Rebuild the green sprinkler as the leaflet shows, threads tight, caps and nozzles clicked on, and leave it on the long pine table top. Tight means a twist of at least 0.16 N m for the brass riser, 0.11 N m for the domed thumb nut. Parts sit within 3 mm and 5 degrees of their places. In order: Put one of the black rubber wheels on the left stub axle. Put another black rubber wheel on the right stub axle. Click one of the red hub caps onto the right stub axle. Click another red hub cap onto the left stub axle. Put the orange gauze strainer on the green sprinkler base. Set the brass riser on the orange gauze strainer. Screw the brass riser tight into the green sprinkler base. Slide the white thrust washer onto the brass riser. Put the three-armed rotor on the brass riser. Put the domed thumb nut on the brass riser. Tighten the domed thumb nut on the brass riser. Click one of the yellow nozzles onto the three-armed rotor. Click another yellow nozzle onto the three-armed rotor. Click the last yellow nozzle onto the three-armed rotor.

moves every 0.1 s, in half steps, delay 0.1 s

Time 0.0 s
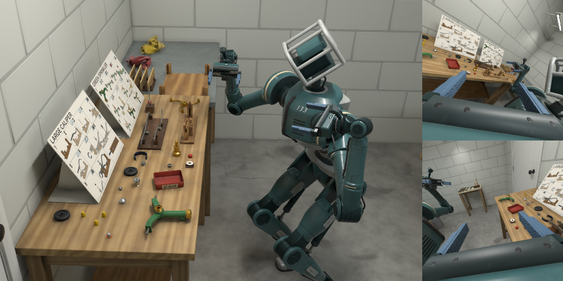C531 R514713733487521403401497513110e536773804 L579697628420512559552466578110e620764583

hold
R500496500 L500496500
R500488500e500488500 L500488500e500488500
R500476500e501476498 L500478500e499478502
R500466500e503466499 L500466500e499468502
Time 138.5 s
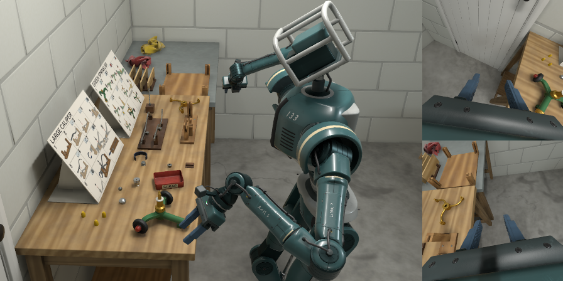C531 R529743783496572570600500507048e598673728 L481733513430570485479500598056e572717473

R530512526502514501500
R513504510
hold
hold
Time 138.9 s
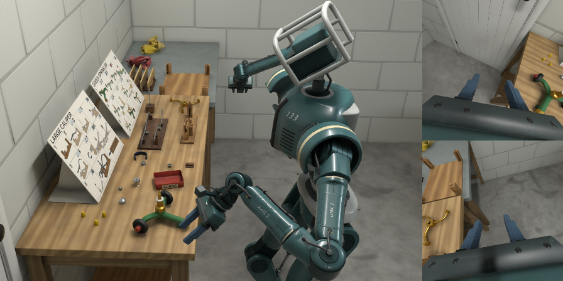C531 R537746790504571570600500495048e598673728 L481733513431570485479500598056e572717473

B501500501
B505495506
B513488516
B522480528
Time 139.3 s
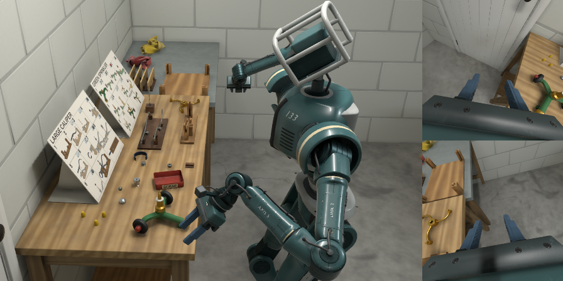C531 R533745790503571571600500496048e596673729 L481733513431570484478500597056e572717473

B528475536
B531472539
B530473537
B526477532
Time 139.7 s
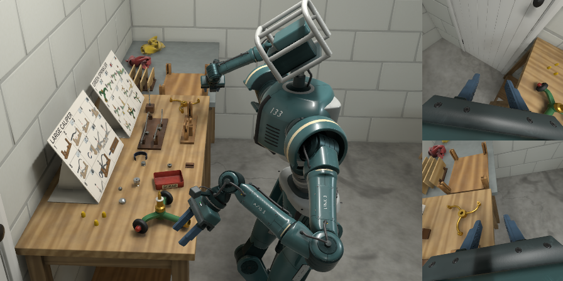C531 R498746792495571570600500507048e570673737 L477733511433570477467500594056e572717480

B519484524
B509492512
hold
hold
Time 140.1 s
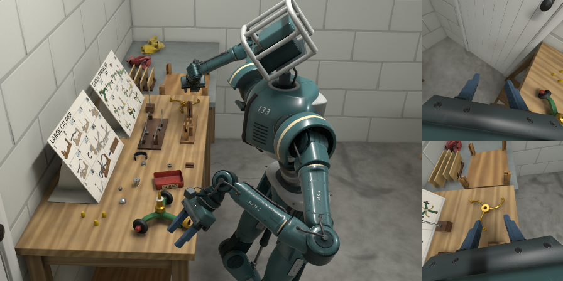C531 R479746791491571570599500513048e550673742 L475733509435571473461500592056e572717486

hold
hold
hold
hold
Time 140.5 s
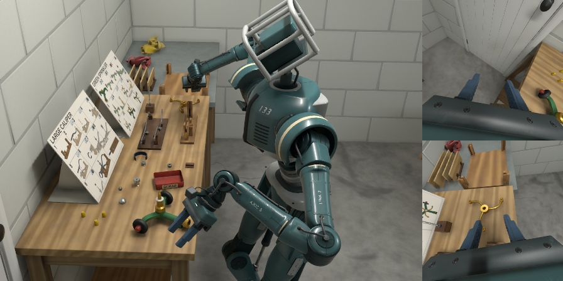C531 R480746791491571570599500513048e551673741 L475733509434570473462500592056e572717486

R495506511498500499503
R488516523498500499508
R479528539496500500500
R469536554494500499506
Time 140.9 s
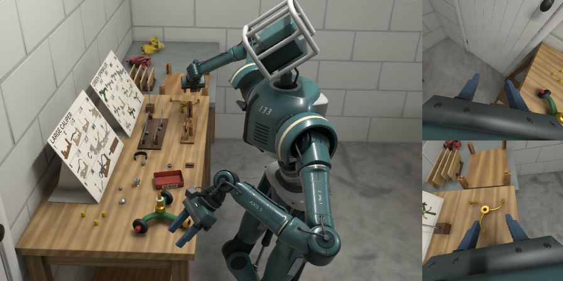C531 R478748795491572569599500513056e549674742 L475733509434570473462500592056e572717486

R465544565492500499500
R463550569492500499505
R466550562492498499500
R473548547494498499500
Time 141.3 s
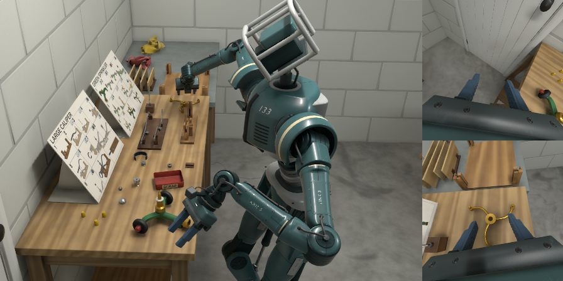C531 R470758809492576564599500513067e535679743 L475733509434570473462500592056e572717486

R483540529497500501500
R491532516
R498520505
R500510500
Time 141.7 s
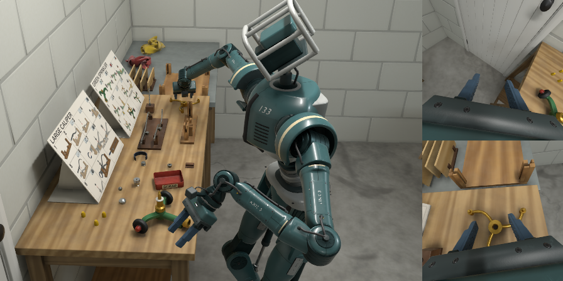C531 R467767815492578562599500513067e522684741 L475733509434570473462500592056e572717486

hold
hold
R500510500500500500493
R501520498500500500484
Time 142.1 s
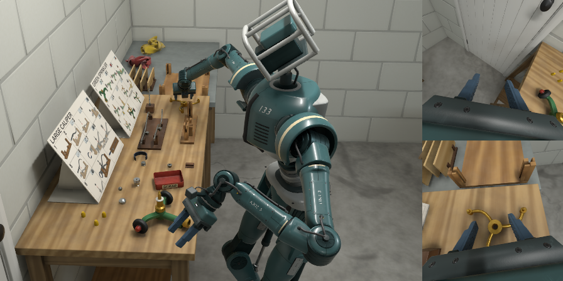C531 R467768815491578563599500513067e521684741 L475733509434570473462500592056e572717486

R501524498
R501520498
R501512498
R500504500
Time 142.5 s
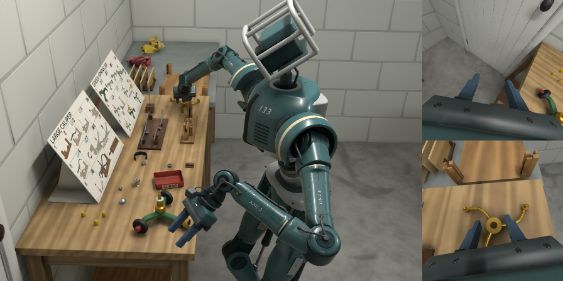C531 R467772815492577563599500513051e518686740 L475733509434570473462500592056e572717486

hold
R500502500500500500473
hold
hold
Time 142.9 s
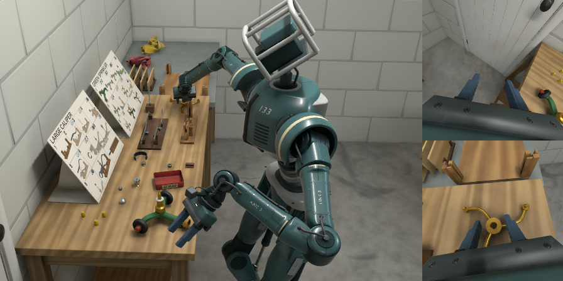C531 R467773815492577563599500513046e518686740 L475733509434570473462500592056e572717486

hold
hold
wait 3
R500496500
R498488499
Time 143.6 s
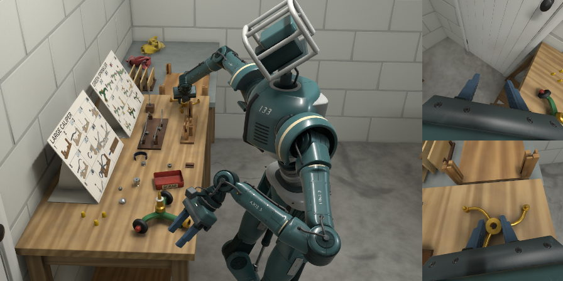C531 R467773815491577563599500513033e518686740 L475733509434570473462500592056e572717486

R499470497
R499452493500498500500
R494436478498494499500e555484513
R488426458499492502500
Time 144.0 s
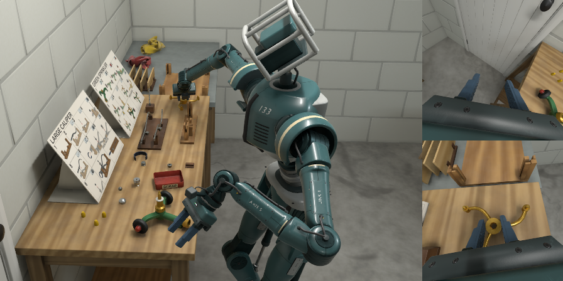C531 R467767814491578562599500514033e522684741 L475733509434570473462500592056e572717486

R480418436499488502500
R474416421500484500500
R472416411499482502500
R471418406499482502500
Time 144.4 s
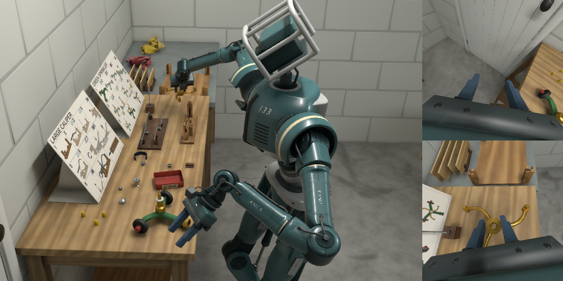C531 R463749801486578561597500523033e536679743 L475733509434570473462500592056e572717486

R471418406498482499500e531492498
R471420406498480499500e518498499
R470424404499480502500e513500499
R470428399499478502500
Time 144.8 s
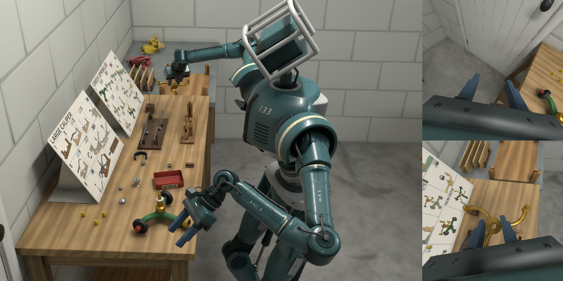C531 R457731780477578558593501536033e544677743 L475733509434570473462500592056e572717486

R468436394497476501500
R466444389497474501500
R465452386500472500500
R466456384499472502500
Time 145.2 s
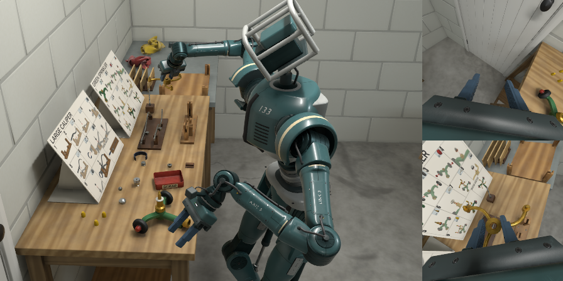C531 R450716758466578552585503552033e543676743 L475733509434570473462500592056e572717486

R467462381497470501500e452518501
R467470376497468501500
R468482374499466502500
R471494372499464502500
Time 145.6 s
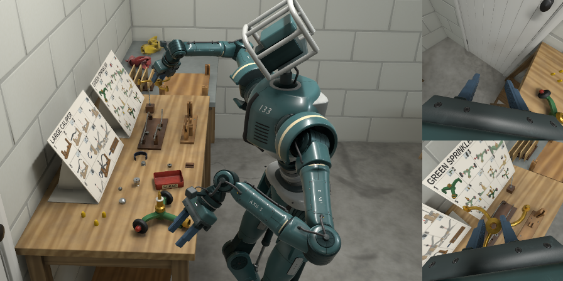C531 R443707732454578543571504570033e533679743 L475733509434570473462500592056e572716486

R475502369499462502500
R478510366499460502500
R484520368499460502500
R489526371499460502500
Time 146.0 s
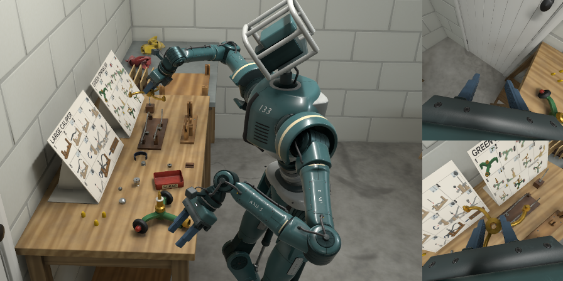C531 R437708702443577528548504588033e518681740 L475733509434570473462500592056e572716486

R495530373499460502500
R499532373499460502500
R505534375500460500500
R513534377500460500500
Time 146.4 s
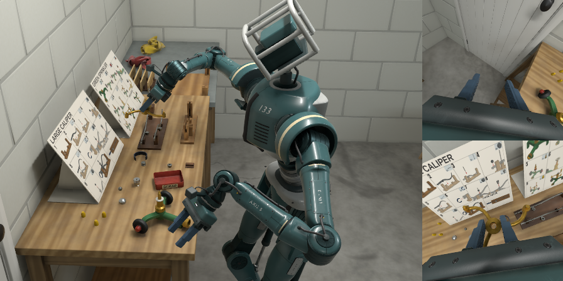C531 R435714674436576509519504598033e504685735 L475733509434570473462500592056e572716486

R518532379501460503500
R522530381501460503500
R528526381500462500500e438524442
R533524381500462500500e441520441
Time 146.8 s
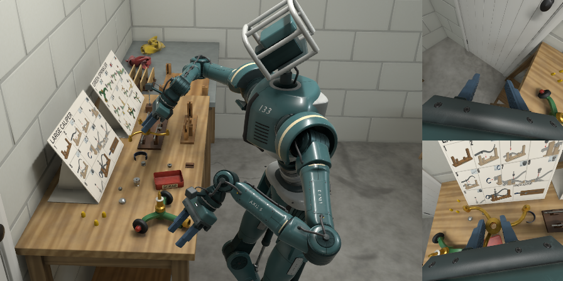C531 R438722647436576490489503599033e489692724 L475733509434570473462500592056e572716486

R539520382502460501500
R544516381502460501500
R549514384502460501500
R553514390503460499500
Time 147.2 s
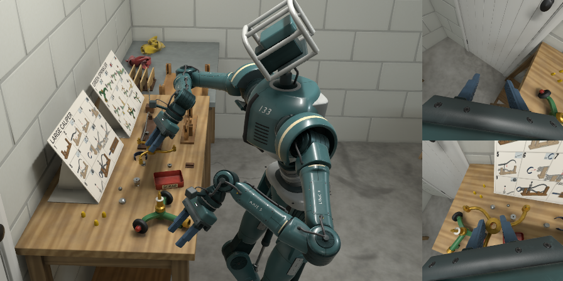C531 R446727620441576473460502592033e476697709 L475733509434570473462500592056e572717486

R555514400501462498500
R551514413500466500500
R542520435502474501500
R528526456501482498500
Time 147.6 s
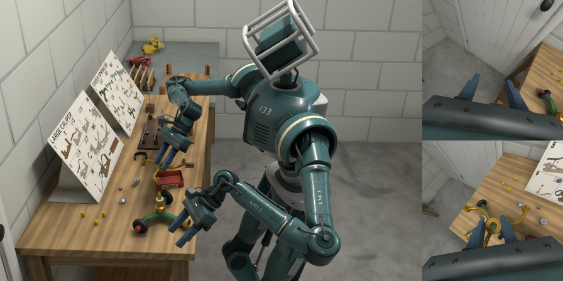C531 R458731597451577459435500576033e468701692 L475733509434570473462500592056e572717486

R515528476501490498500
R505524493500496500500
R502516501
R501506503
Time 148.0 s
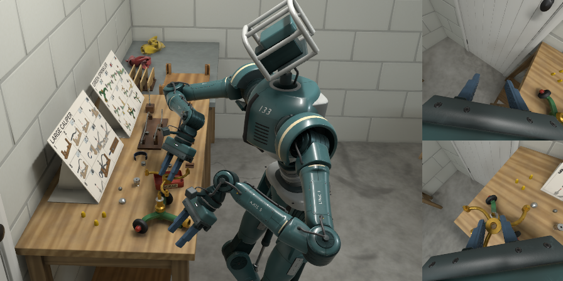C531 R462737590456577455429500570033e467704687 L475733509434570473462500592056e572717486

hold
R500500500
hold
R500498500
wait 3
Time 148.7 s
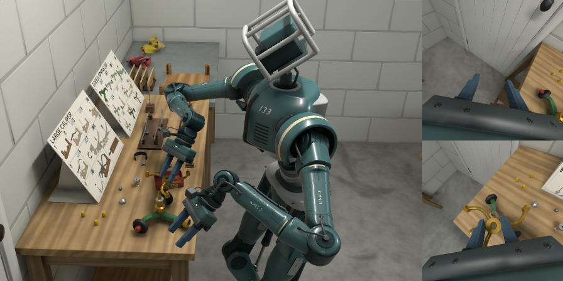C531 R462738591456577455429500570033e467705687 L475733509434570473462500592056e572717486

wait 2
R483502479
R467504461
R470504465
R479502478
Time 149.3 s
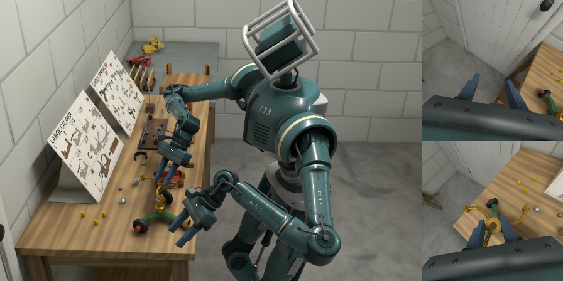C531 R457738585456578455429500570033e466705684 L475733509434570473462500592056e572717486

R491504491
R499508497
R500514500
R500516500
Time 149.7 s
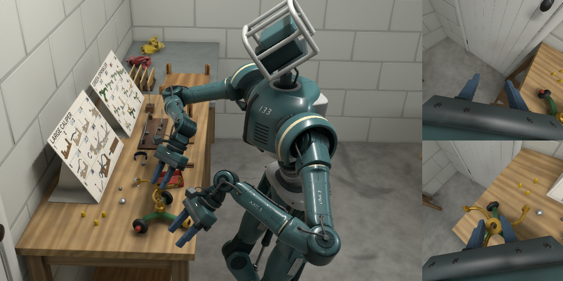C531 R455740583456577455429500570033e466706681 L475733509434570473462500592056e572717486

R502516501
R502514501
R500512500
R500510500
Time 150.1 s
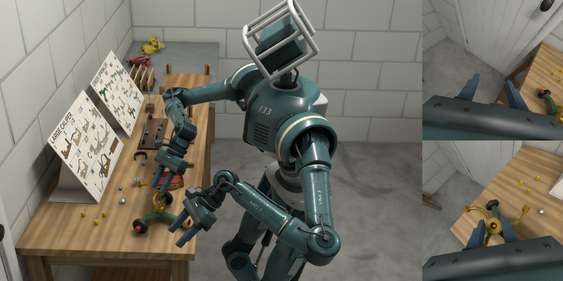C531 R455744583456577455429500570033e467707682 L475733509434570473462500592056e572717486

R502506501
hold
hold
hold
R500508500
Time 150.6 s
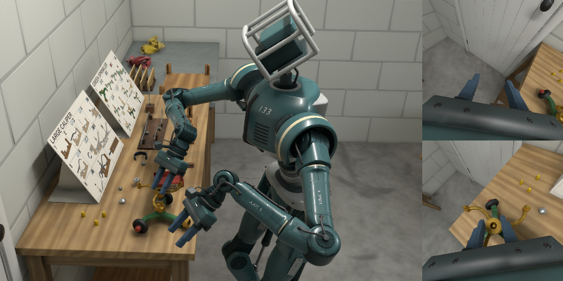C531 R455745583455577455429500570033e467708682 L475733509434570473462500592056e572717486

R500514500
R500516500
R500512500
R500508500
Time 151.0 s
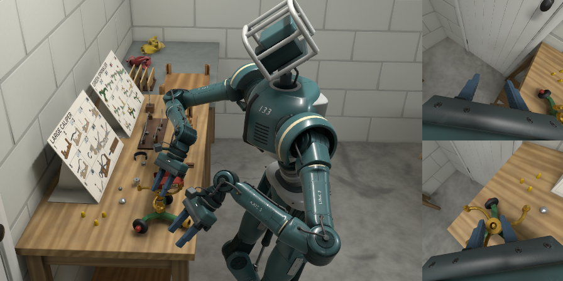C531 R455748583456577455429500570033e467709682 L475733509434570473462500592056e572717486

R502504501
hold
R500500500
hold
hold
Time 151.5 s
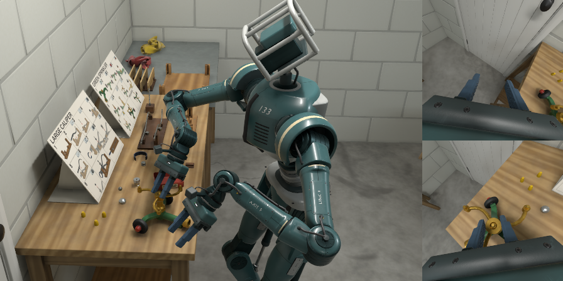C531 R455749583456577455429500570033e468710682 L475733509434570473462500592056e572717486

hold
R500500500500500500521
hold
hold
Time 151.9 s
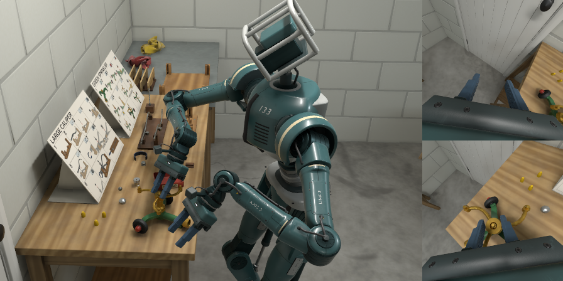C531 R455749583456577455429500570039e468710682 L475733509434570473462500592056e572717486

hold
R502498501
R503492503
R502484505
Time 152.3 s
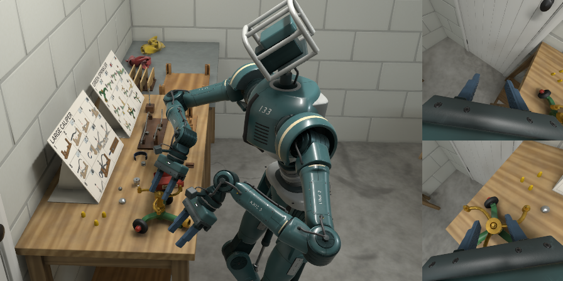C531 R455749583456577455429500570054e468710682 L475733509434570473462500592056e572717486

R507468510
R511452516
R503448528503504499500
R488452538506508496500
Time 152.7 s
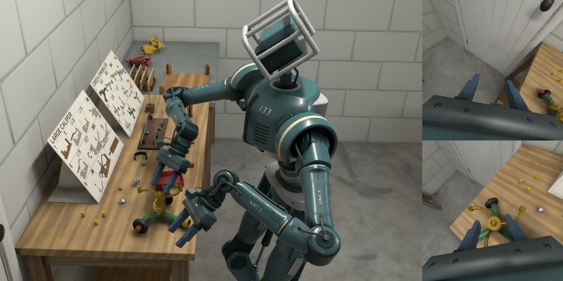C531 R457742586456577455429500570054e467707684 L475733509434570473462500592056e572717486

R466466546510514491500
R451482553512518488500
R441496555514520484500
R438504556516520483503
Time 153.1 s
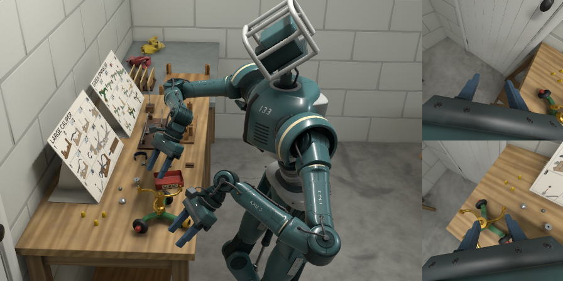C531 R450734596456583464436499577054e467700689 L475733509434570473462500592056e572717486

R439514554517520481500
R444524547515520480500
R446534542516518479500
R452542535514514478500
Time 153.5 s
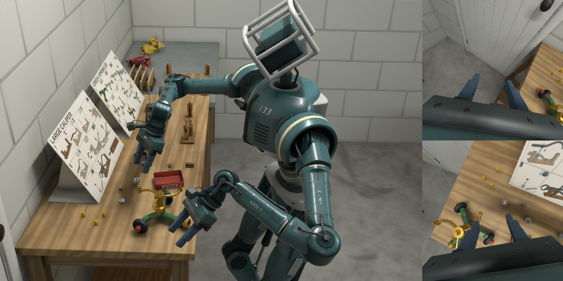C531 R437737608465592481448498586057e467698692 L475733509434570473462500592056e572717486

R456552526512510477500
R460562517512506477500
R466568507512502477503
R472572499510500476500
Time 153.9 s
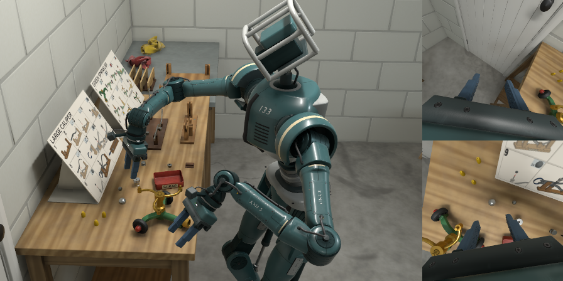C531 R427749614482598493455498589057e466700687 L475733509434570473462500592056e572717486

R479572493509498480500
R489568491506498485500
R495552491504498491500
R498538495
